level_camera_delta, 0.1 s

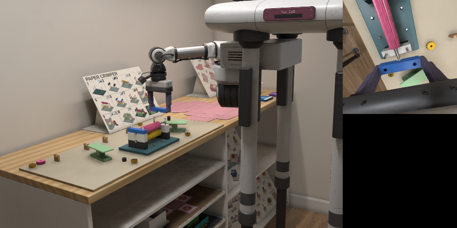R -64 370 1651, 0 100 1, -79 -1 62, 83. Base. Camera 1381, -1 23 97, 100 4 0

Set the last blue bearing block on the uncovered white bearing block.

R497511487499494501490 B500500500
